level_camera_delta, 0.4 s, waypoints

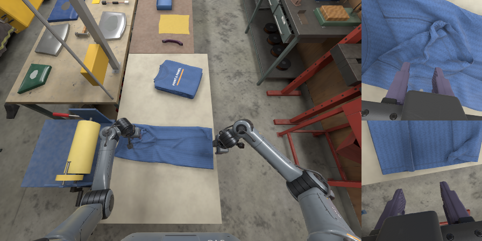R 214 824 153, 0 100 0, 0 0 100, 60. L -285 879 229, 0 100 0, 100 0 0, 40. Base. Head 0 69. Camera 980, 0 93 36, 100 0 0

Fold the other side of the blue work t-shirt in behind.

R497509496500500499481 L503500512500481500506 B500500500
